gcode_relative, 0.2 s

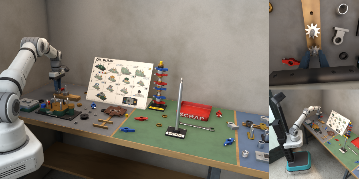R 521 553 866, -1 1 -100, -87 -50 0, 24. Base. Camera -112 -967 1459, 62 70 -35, 76 -65 3

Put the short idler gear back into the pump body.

G91 G1 X0.0 Y0.0 Z-2.8
